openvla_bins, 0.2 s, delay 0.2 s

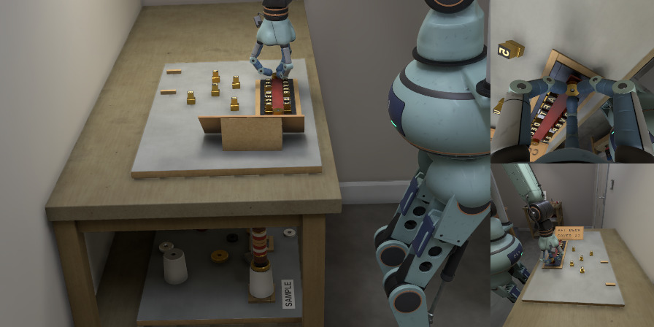R 78 -221 1766, 3 87 49, 100 -1 -4, 18, tips 0 -17 133, 15 8 133, -15 8 133. Base. Camera 722, -4 -87 -49

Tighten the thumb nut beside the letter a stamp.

128 128 128 128 128 128 42 128 122 130 135 132 130 121 132 131 128 128 128
